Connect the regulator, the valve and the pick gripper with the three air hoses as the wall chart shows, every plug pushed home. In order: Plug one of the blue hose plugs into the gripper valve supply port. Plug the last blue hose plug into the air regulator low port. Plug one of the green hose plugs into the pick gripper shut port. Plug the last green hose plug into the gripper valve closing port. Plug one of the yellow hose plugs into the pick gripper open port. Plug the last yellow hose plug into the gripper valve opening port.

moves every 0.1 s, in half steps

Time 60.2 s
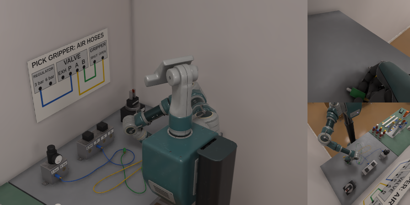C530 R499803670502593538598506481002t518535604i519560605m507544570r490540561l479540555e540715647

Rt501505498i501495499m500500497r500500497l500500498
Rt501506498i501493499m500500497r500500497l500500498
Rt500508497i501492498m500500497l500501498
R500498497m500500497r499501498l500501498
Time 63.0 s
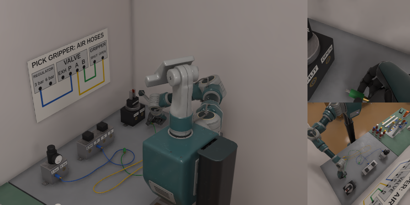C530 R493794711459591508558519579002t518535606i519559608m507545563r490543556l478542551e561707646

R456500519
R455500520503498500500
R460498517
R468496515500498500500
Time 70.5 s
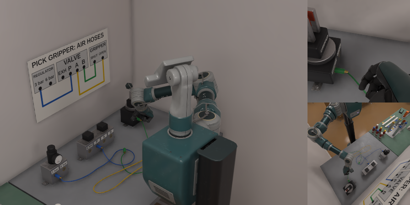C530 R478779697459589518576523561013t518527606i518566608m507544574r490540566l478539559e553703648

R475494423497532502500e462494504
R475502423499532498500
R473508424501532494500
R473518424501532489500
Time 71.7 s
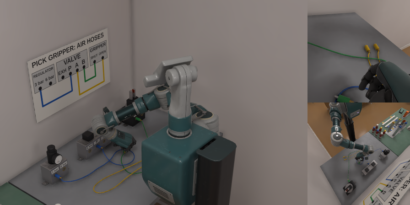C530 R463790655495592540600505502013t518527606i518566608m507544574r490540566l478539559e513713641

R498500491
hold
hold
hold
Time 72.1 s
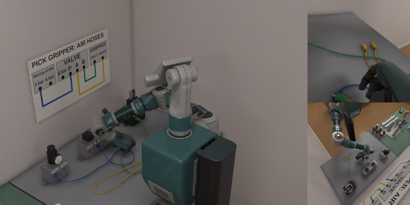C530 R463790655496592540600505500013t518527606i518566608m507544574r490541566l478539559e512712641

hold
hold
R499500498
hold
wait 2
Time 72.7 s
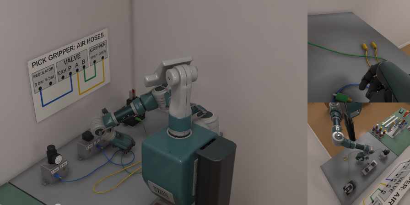C530 R463790655496592540600505500013t518527606i518566608m507544574r490541566l478539559e512712641

R502510509500496500500
R503524520500494500500
R504534525499492498500
R505538522499492498500
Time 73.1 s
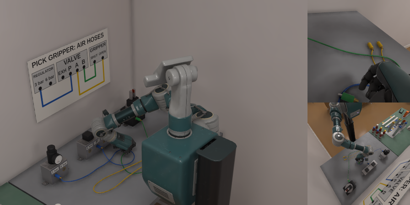C530 R463795659495592539600504504013t518527606i518566608m507544574r490541566l478539559e512714640

R504534515500494500500
R502528506
R500522500
R500516497
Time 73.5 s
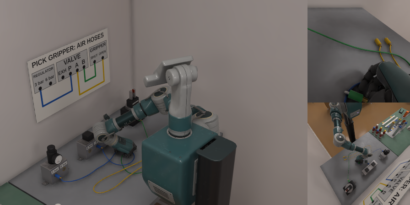C530 R463801661494592539600504507013t518527606i518566608m507544574r490541566l478539559e511718640

R500508497
Ri499500500
hold
hold
R501504494t500501500
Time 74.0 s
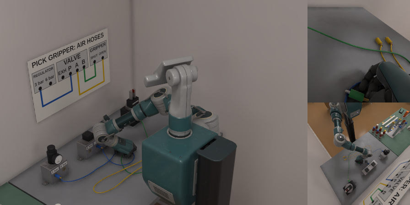C530 R463802661494592539600504507013t518527606i517566607m507544574r490540566l478539559e511718639

Rt500505499i501496499m500500499r500500499l501501499
Rt500509497i501492497m500500497r500500497l501500497
R501502494t501511496i502490496
R499490496500498503500i501491497m500500497r500500497l501500497
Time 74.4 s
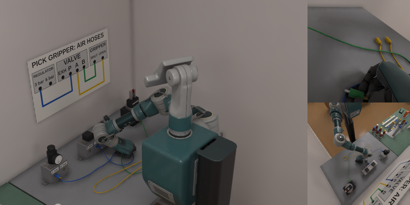C530 R464802661494592539600504507002t518535604i519560605m507544571r490540563l479539557e511718639

R500478497500496503500t501505498m500500497r500500497l501500497
R501470502499490506500t500504499m500500497
R500468503497484510500t499502500i500497500m500500497r500500497l500500498
R502474506496478511500t499501500i500498500m500500497r500500497l500500498
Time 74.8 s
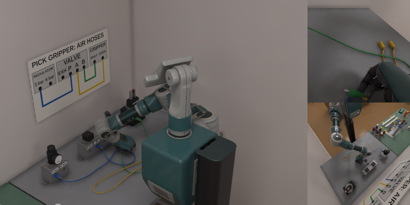C530 R463797662485592536598509516002t518535605i518560606m507544567r491540560l479539554e515714642

R502480509497472512500t500503500i501497500m500500497
R499484508497468515500t501504499i501496499m500500497r499501498l500501498
R499482508497468515500
R501486507497468512500m500501498r500501498
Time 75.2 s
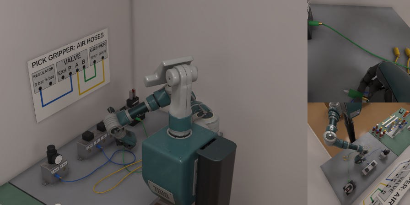C530 R463793664468590529590520538001t518535606i519559607m507544564r490541557l479540552e526710645

R502490509497466510500t500504498r500501499l500501499
R501494507498466507500
R502498506500466503500r500501499l500501500
R502502506502466499500
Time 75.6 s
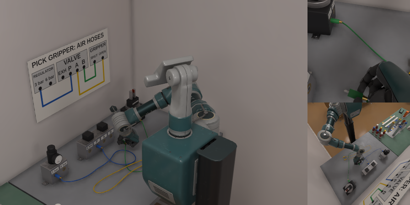C530 R462793665459590518577523560002t518535606i519559607m507545563r490542556l478541551e534707647

R502504506503466498500
R501504507503466498500
R499502506503470498500e514492502
R497502505503478498500
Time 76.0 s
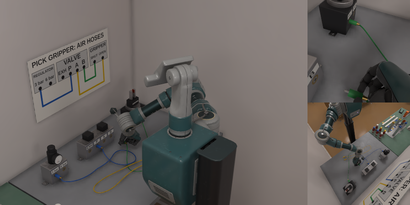C530 R462794667458590510561520576002t518535606i519559607m507545563r490542556l478541551e539706648

R492500506502486499500
R492500506
R492498503
R496498501
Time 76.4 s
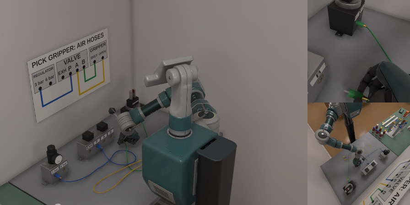C530 R461794669458590509558519579002t518535606i519559607m507545563r490542556l478541551e538706648

R499498498
hold
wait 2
R485500510500502497500
R470500521499504496500
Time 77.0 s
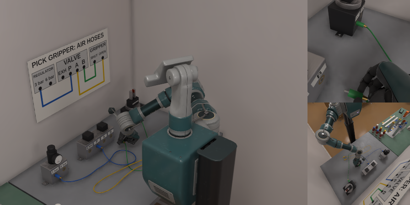C530 R460794670459591509559519579002t518535606i519559607m507545563r490542556l478541551e536706647

R464500526496504495500
R466500524498504497500
R474498518
R483496511500502500500
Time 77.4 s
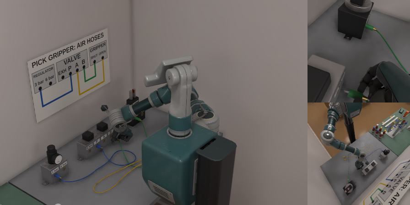C530 R452794675461592508561519577002t518535606i519559607m507545563r490542556l478541551e529707646

R487496506500504500500
R487496503500508500500
hold
R496498501t502505498i501495498r499501500
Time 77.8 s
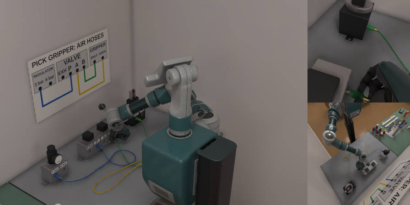C530 R450794676462592510564519574002t517536606i519559607m507545563r490542556l478541551e526708646

Rt502506498i501494497
Rt502507497i501493496
Rt502508497i501492496
Rt502509496i501491495
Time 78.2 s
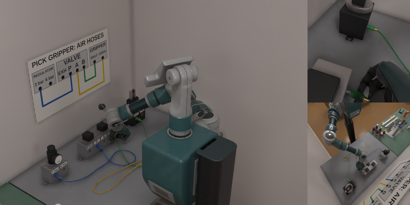C530 R450794677462592510564519574002t517536606i519559607m507545563r490543556l478541551e526708646

Rt503513493i502488493
R494496505500506500500t504521487i504481487m500500501
R487494510500512500500t505526482i506477482
R483494511503514500500i506476482
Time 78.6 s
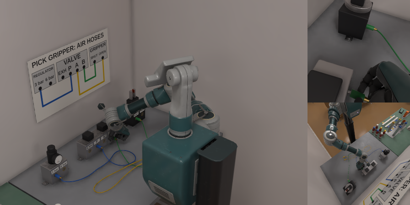C530 R449794677462592511567519571001t516536606i518559607m507545564r490543556l478541551e524708645

R481494512503512500500t506526481i506476481m500500499
R483494514501510502500t507526482
R481492515501508502500t507525482
hold
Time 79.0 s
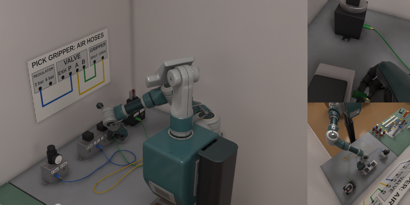C530 R448794677463592514573519566000t513537605i518559608m507545563r490543556l478541551e520709644

hold
hold
hold
R486494511
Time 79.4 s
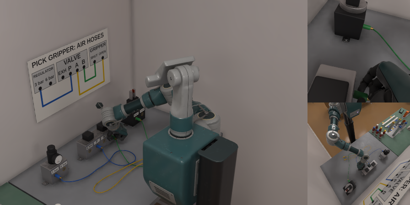C530 R448794678464592514573519566000t512538605i518559608m507545563r490543556l478541551e520709644

hold
hold
R489492511500504500500
R492492509500508500500
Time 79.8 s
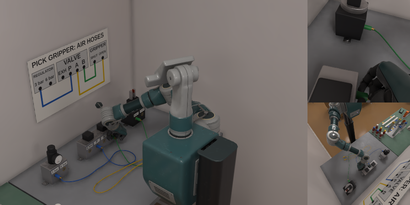C530 R447794679464592515574519565000t512538605i518559608m507545563r490543556l478541551e519709644

R492492509
R492492509501502502500
hold
hold
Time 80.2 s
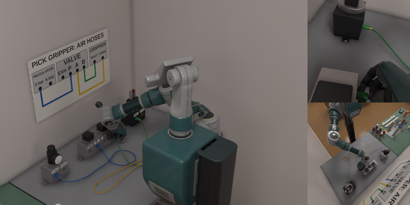C530 R447793679464592515575519563000t511538605i518559608m507545563r490543556l478541551e519710644

hold
R495494504501490502500
R500496500501482502500
R503498498501478502500
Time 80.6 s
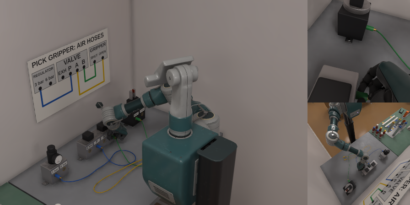C530 R447794679462592513569519569000t512538605i518559608m507545563r490543556l478541551e521709644

R506498495500478500500
R505498493500484500500
R505498493500490500500t507523483i505477483l500501499
Rt505520487i504480487m500501499r500501498
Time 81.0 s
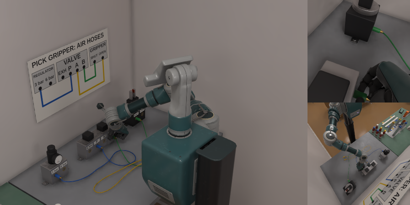C530 R448794678461592508562519576000t515537605i519559608m507545563r490543556l478542551e525708645

R503498495t504516490i503483490m500501498l500501498
Rt504515491i503484490l500500499
Rt504518489i503481488m500499500
Rt505521486i504479486r500500501l500500501
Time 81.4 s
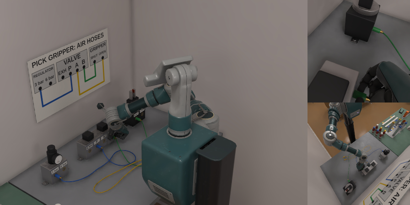C530 R448794678461592508562519576000t515537605i519559608m507545561r490544555l478542550e525708645

Rt505523484i505477484m500500501
Rt505525481i505476481l501500501
Rm500500501
R500498497
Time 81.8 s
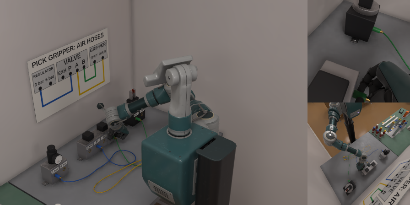C530 R448794678461592508562519576000t515537605i519559608m507545562r490543556l478542551e525708645

hold
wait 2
Rt504522485i504478485
Rt502510495i502490495
Rt500499500i500499500
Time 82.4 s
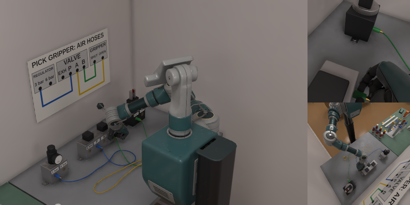C530 R448794678461592508562519576000t515537606i519559608m507545563r490543556l478542551e525708645

Ri499501500
Rt500498500i499502500
Rt500498499i499502499
Rt501496500i500504499
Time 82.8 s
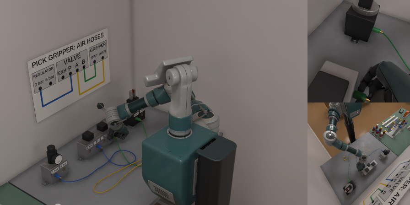C530 R448794678461592508562519576004t515535606i518561608m507545563r490543556l478542551e525708645

Rt502495500i500504499m500499505r500500503l500499501
Rt502496501m500498507r500498506l500498503
Ri500500501m500499509r500497507l500498505
Rr500499504l501499503
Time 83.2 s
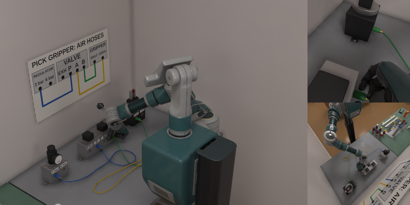C530 R448794678461592508562519576009t516530606i518565608m507543569r490541561l478540554e525708645

Rt501500500i500499500m499500504r500500502l501498503
Rm499500502r500500502l501498503
Rm500500502r500500502
Rr500500502
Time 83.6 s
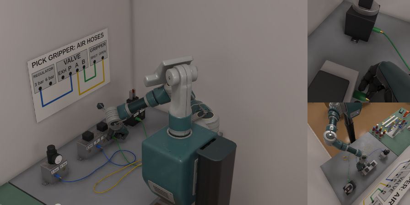C530 R448794678461592508562519576009t517530606i518564608m506543574r490541564l479538558e525708645

Rr500499501l500500501
R503490495r500499501l500501501
R508478491
R516464488l500501501
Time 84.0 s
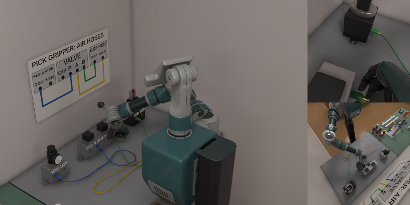C530 R449791677461592508562519576009t517530606i518564608m507543574r490540566l478539559e526707646

R522456483500504500500t500498500i499502500
R534456478501514502500t499492501i498507500
R541462475500524503500t499487502i498513500
R551472475498536504500t498485506i498516506
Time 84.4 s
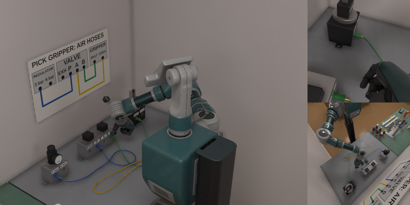C530 R457782673461591513571520568023t517520608i516574608m507543574r490540566l478539559e533703647

R557480478499546506500t497487508i498513508
R560486479501552507500t498492507i499508507
R560488479499556506500
R560490479499558506500
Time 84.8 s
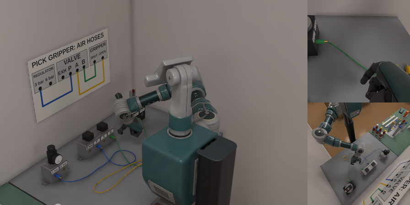C530 R470779670464589528590525535039t514510616i515585616m507543574r490540566l478539559e539702648

R560492479499560506500t501499500
R558496480498558501500e514500502
R555502480498556497500
R554510481498556491500
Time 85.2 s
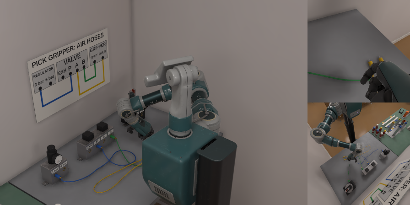C530 R483779666479589540596526494040t515509615i515585616m507543574r490540566l478539559e543703648

R552516482497556487500
R552518482496554485500
R553520484495554484500
R552520485496552485500
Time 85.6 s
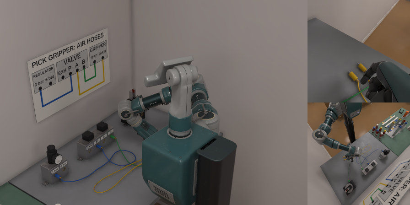C530 R495784663506591541588515455040t515509615i515585616m507543574r490540566l478539559e543707648

R549518484496550485500
R543516487497544487500
R534512491497536490500
R522506493498522494500
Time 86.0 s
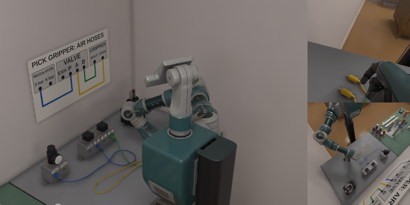C530 R505787661525591534571506430040t515509615i515585616m507543574r490540566l478539559e544710648

R509502495500508497500
hold
hold
R504512505500500500500
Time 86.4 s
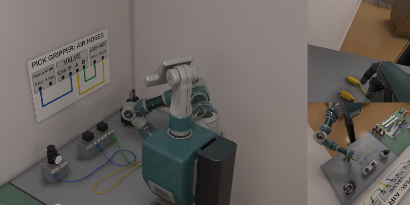C530 R505787660526590534570506429040t515509615i515585616m507543574r490540566l478539559e544710648

R510528513498502501500
R514538517
R512540516500502500500
R509536508500502500500
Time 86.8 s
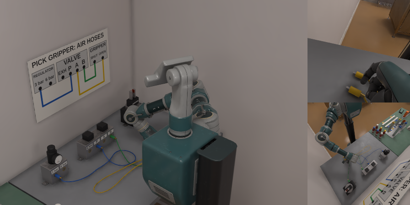C530 R508796664527591532569505428040t515509615i515585616m507543574r490540566l478539559e544714647

R504528502
R500522497
R500516497
R500508497
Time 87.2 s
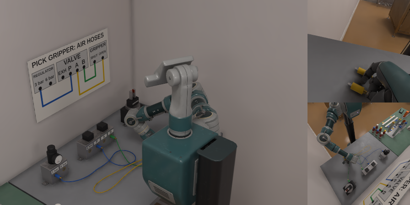C530 R508800664527591532569505428040t515509615i515584616m507543574r490540566l478539559e543716647

hold
hold
R503508500t500503498i500498500
R504510502t500508499i500492499m500500499r500500499l501500499
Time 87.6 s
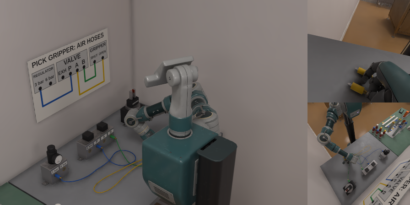C530 R508800664527591531569504428038t515510614i516584615m507543574r490540566l478539559e542716647

R504512502t501520497i502480496m500500497r500500497l501500498
R504514502t502523495i503476493l501500497
R504512499t503528491i504474490m500500497r500500497
R507506492t501495494i499506496m500500502r500500502l500500502
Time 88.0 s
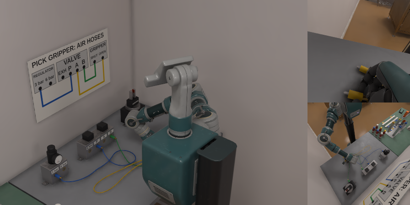C530 R509802665526591532569505428001t518535609i519559607m507543571r490540563l479539556e542717647

R507500489t500486496r500500502l500500502
R507498489t497478503i499500501r500500503l500500503
R505498491t499495500i500498501
R504500492t499504499i500501500
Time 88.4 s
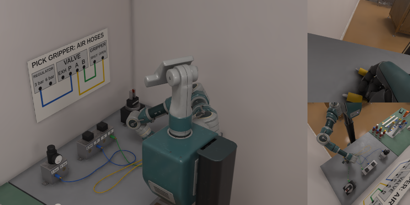C530 R510802663526591532569506428021t517518608i518565608m507543574r490540566l479539560e544717647

R502500493t500508497
Rt500505499
Ri499503500
hold
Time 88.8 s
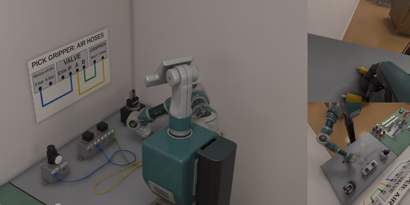C530 R510802663526591532569505428017t517525606i517570607m507543574r490540566l479539560e544717647

hold
Rt500499500
Ri500500501
R500500500500494500500t500502500i500497501e493494501
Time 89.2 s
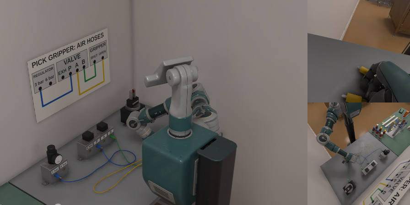C530 R510802663526591532569505428018t517524606i517570607m507543574r490540566l479539560e544717647

R497502505500474500500i500499500
R496502508500462500500t501505499i501496499m500500498r500501498l500500498
R498504504501474502500t501508497i501493497m500500497r500500497
Rt501510496i501491496m500500497r500500497l501500497
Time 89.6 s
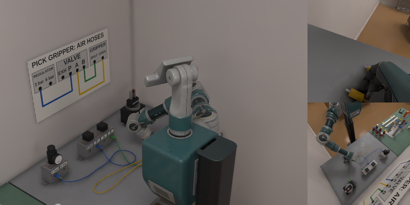C530 R509803665519591537582506443008t518531605i518564605m507543572r490540564l479539558e544715647

Rt501508497i501493498m500500497r500500497l501501497
Rt501506498i501495499m500500497r500500497
Rt500503500i500497501m500500497r500500497l500500498
Rt500504500i500496500m500500497r500500497l500500498
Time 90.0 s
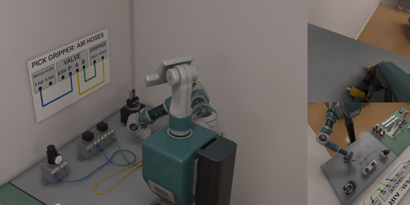C530 R509803665519591537582506443001t518536604i518561605m507543568r490540560l479540555e544715647

Rt501505499i501494499m500500497l500500498
R500496500500498500500t501507498i501492498m500500497r500501497l500501498
R500486503500496500500m500500497l500501498
R499474508501492502500t501509497i502491497m500501498l500501498
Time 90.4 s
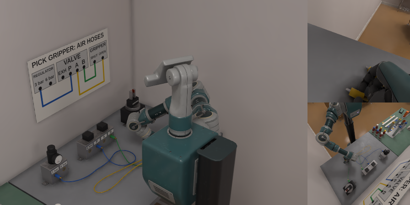C530 R509801666518591537583506445000t518536605i518560607m507544564r490541557l478541552e544715647

R498464517502484506500t501509496i502491496m500501498r499501499
R497462528502474509500t501510496m500501499l500501499
R492462545503462513500i501490495r500501499
R490464556505452516500
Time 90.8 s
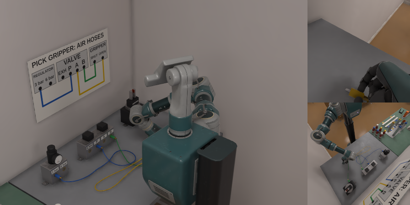C530 R507793674502591541593514465000t518537606i518560608m507545563r490542556l478542551e550710647

R491466560506450518500
R493468562505448516500
R491472566505448516500
R491478566504446515500
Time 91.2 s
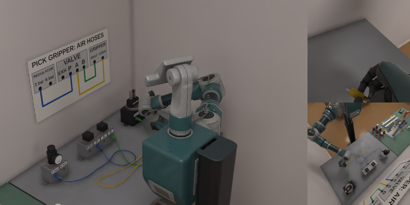C530 R504787688475588539597526503000t518537606i518560608m507545563r490542556l478542551e561705646

R491488566503446510500
R492498565504446505500
R491510566504446502500e513498497
R491518566504444499500
